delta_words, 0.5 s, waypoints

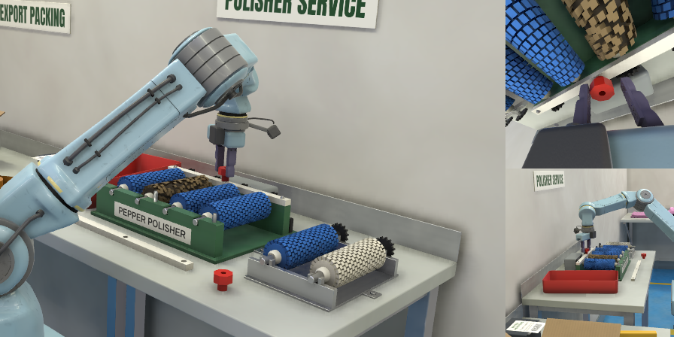R -28 304 1307, 0 100 0, -47 0 88, 41. Camera 404, 2 22 98, 100 -7 0

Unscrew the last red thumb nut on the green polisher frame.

R left 15 down 1 near 2 cw 53
